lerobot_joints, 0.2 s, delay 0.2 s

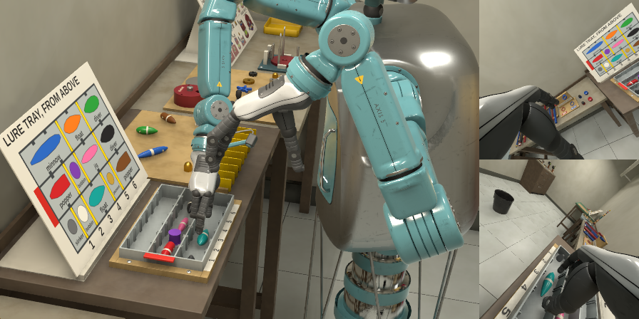R joints 122 -6 -142 106 -6 -10 123, 391 80 49, 1 2 -100, 20 98 2, 34, tips 15 13 124, 15 82 125, 6 44 74. L joints -4 77 76 118 95 -115 18, 309 476 389, 0 0 -100, -100 0 0, 96, tips 15 12 123, 21 -106 124, 4 -106 125. Torso joints 260. Base. Camera 352 1483 900, -2 -89 -45, -100 -1 5
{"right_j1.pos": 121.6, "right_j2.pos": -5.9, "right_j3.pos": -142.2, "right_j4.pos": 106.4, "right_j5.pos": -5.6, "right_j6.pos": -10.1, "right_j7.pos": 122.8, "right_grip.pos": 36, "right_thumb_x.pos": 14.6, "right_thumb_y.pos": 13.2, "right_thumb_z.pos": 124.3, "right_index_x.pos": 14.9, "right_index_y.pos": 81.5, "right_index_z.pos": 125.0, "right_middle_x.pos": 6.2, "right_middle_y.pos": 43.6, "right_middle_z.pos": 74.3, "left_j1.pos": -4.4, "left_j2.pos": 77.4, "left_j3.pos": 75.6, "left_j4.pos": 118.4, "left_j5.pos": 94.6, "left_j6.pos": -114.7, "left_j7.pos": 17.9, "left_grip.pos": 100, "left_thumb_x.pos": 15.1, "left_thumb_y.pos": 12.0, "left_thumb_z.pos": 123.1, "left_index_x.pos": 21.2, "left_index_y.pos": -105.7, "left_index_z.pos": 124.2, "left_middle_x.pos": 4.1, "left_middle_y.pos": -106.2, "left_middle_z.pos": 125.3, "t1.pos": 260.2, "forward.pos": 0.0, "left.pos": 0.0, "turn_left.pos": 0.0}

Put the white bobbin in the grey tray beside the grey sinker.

{"right_j1.pos": 124.1, "right_j2.pos": 11.0, "right_j3.pos": -144.8, "right_j4.pos": 115.3, "right_j5.pos": -11.5, "right_j6.pos": -4.8, "right_j7.pos": 114.3, "right_grip.pos": 29, "right_thumb_x.pos": 15.2, "right_thumb_y.pos": 17.0, "right_thumb_z.pos": 124.3, "right_index_x.pos": 15.4, "right_index_y.pos": 75.0, "right_index_z.pos": 125.2, "right_middle_x.pos": 6.3, "right_middle_y.pos": 43.7, "right_middle_z.pos": 74.2, "left_j1.pos": -4.3, "left_j2.pos": 77.3, "left_j3.pos": 75.7, "left_j4.pos": 118.3, "left_j5.pos": 94.6, "left_j6.pos": -114.8, "left_j7.pos": 17.8, "left_grip.pos": 100, "left_thumb_x.pos": 15.1, "left_thumb_y.pos": 12.0, "left_thumb_z.pos": 123.1, "left_index_x.pos": 21.2, "left_index_y.pos": -105.7, "left_index_z.pos": 124.2, "left_middle_x.pos": 4.1, "left_middle_y.pos": -106.2, "left_middle_z.pos": 125.3, "t1.pos": 260.2, "forward.pos": 0.1, "left.pos": -0.2, "turn_left.pos": 0.0}
